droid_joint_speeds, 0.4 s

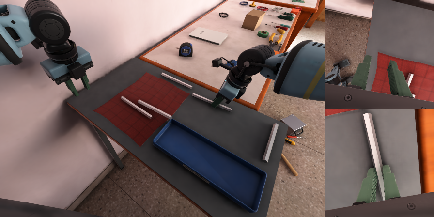R joints 124 29 -104 77 -79 63 -21, 625 -135 14, 9 25 -96, 91 -41 -1, 13. L joints 137 54 -104 102 91 -89 -73, 532 326 110, 6 12 -99, 87 -50 -1, 31. Torso joints 341. Base. Head 8 50. Camera 212 11 442, 64 9 -77, 14 -99 0

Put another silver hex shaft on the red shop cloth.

[0.13, 0.00, -0.03, 0.05, 0.08, 0.05, 0.05, 0.93, 0.01, 0.01, 0.00, 0.01, 0.00, 0.00, 0.00, 0.72, -0.002, 0.000, 0.000, 0.000, 0.00, 0.00]
